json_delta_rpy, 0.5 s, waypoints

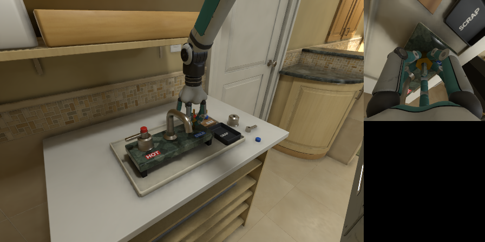R 612 -120 110, 0 0 -100, -89 46 0, 29, tips 0 -24 146, 21 -7 146, 12 17 147, -13 18 146, -23 -7 146. Base. Camera 205 346 469, 61 -61 -51, -71 -71 0

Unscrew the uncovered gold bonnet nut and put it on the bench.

{"arm": {"position": {"x": 0.7, "y": -0.3, "z": 0.9}, "rotation": {"roll": 0.1, "pitch": -0.1, "yaw": 1.2}, "grip": 0.19, "thumb": {"thumb_x": 0.0, "thumb_y": -1.2, "thumb_z": 0.0}, "index": {"index_x": 1.0, "index_y": -0.2, "index_z": 0.1}, "middle": {"middle_x": 0.1, "middle_y": 0.9, "middle_z": 0.0}, "ring": {"ring_x": -0.1, "ring_y": 1.0, "ring_z": -0.1}, "little": {"little_x": -1.1, "little_y": -0.2, "little_z": 0.1}}, "base": {"forward": 0.4, "left": -0.2, "turn_left": 0.0}}
